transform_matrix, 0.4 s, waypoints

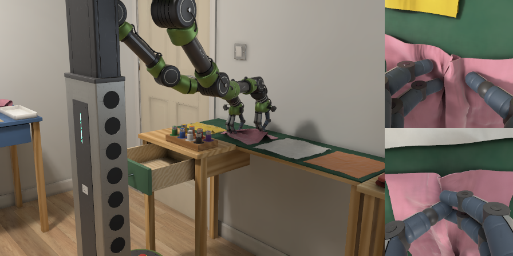R 728 -83 839, -2 0 -100, -100 3 2, 0, tips 0 -5 140, 12 -1 143, -12 -2 145. L 728 96 796, -1 0 -100, 100 3 -1, 31, tips 0 28 144, 12 -26 145, -12 -13 145. Base. Camera -813 -1392 1337, 62 75 -24, 77 -64 0
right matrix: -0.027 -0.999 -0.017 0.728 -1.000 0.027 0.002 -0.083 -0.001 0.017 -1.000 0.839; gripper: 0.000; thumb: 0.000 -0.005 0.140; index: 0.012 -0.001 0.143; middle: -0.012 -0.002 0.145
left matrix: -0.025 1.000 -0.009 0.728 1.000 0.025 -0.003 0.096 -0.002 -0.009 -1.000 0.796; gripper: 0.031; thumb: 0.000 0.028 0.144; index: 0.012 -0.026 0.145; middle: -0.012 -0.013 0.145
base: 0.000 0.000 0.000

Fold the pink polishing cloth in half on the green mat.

right matrix: -0.027 -0.999 -0.017 0.728 -1.000 0.027 0.002 -0.083 -0.002 0.017 -1.000 0.839; thumb: 0.000 0.012 0.130; index: 0.012 -0.014 0.135; middle: -0.012 -0.023 0.132
left matrix: -0.025 1.000 -0.011 0.727 1.000 0.025 -0.001 0.096 -0.001 -0.011 -1.000 0.794; gripper: 0.000; thumb: 0.000 -0.003 0.133; index: 0.012 0.000 0.138; middle: -0.012 0.012 0.135
